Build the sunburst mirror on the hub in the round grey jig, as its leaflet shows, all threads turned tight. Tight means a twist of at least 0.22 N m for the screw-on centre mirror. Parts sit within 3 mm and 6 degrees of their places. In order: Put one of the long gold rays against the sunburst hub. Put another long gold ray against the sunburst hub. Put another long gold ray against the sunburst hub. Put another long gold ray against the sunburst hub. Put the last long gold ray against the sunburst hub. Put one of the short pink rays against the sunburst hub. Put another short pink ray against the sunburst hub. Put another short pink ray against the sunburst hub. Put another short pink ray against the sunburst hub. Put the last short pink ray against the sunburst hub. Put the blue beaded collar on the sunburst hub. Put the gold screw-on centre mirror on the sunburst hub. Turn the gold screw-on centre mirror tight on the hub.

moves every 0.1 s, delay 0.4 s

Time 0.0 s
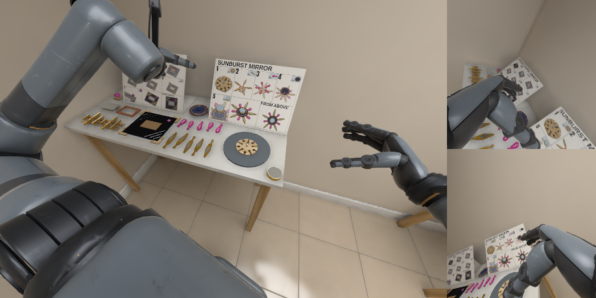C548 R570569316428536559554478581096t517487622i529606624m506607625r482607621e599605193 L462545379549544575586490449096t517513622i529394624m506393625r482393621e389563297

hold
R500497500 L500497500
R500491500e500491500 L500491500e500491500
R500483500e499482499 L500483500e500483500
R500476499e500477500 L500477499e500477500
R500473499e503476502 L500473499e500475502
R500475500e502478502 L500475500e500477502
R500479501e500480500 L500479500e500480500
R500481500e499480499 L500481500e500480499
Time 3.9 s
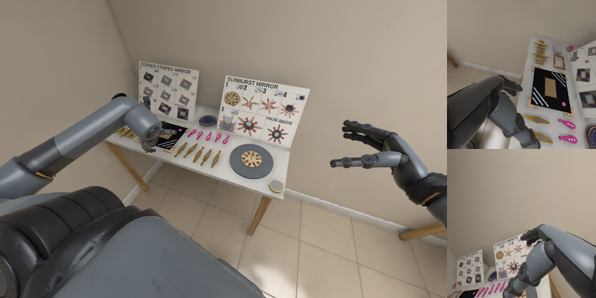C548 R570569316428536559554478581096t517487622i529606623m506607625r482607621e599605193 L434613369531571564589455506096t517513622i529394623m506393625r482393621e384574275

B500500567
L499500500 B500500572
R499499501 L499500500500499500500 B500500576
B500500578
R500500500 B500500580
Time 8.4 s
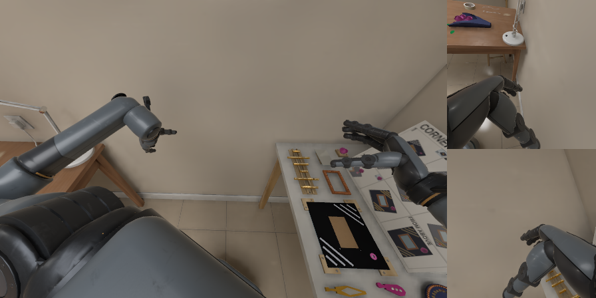C548 R570569316427536559554478581096t517487622i529606623m506607625r482607621e599604192 L434613368531571563589455506096t517513622i529394623m506393625r482393621e383574274

B500500462
R502500500 B500500455
B500500448
B500500441
L501500500 B500500435
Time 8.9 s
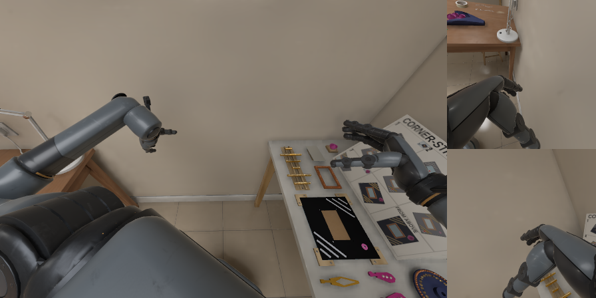C548 R570569316428536559554478581096t517487622i529606623m506607625r482607621e600605194 L435613369532570564589454506096t517513622i529394623m506393625r482393621e383574273

R501501500 B500500430
B500500426
B500500422
R500499499 L500499500 B500500419
B500500418
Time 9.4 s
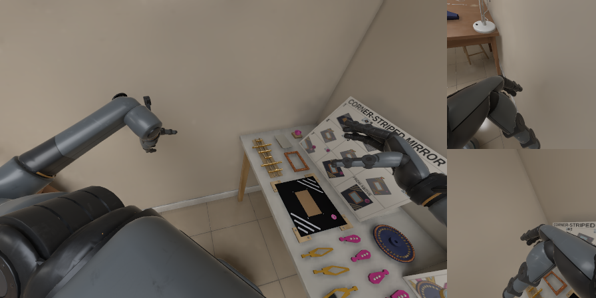C548 R571569316428536559554478581096t517487622i529606623m506607625r482607621e599604192 L435613369532570564589455506096t517513622i529394623m506393625r482393621e384574275

L501500500 B500500418
B500500418
R500500499 B500500419
B500500422
B500500426
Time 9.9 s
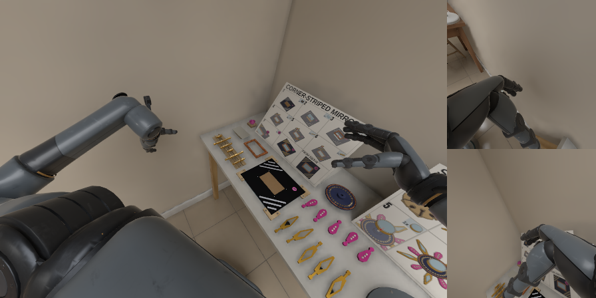C548 R571569316428536559554478581096t517487622i529606623m506607625r482607621e599604192 L435613369532571564589455506096t517513622i529394623m506393625r482393621e384574275

L499500500 B500500430
B500500435
B500500441
R499500500 B500500449
L499500499 B500500456
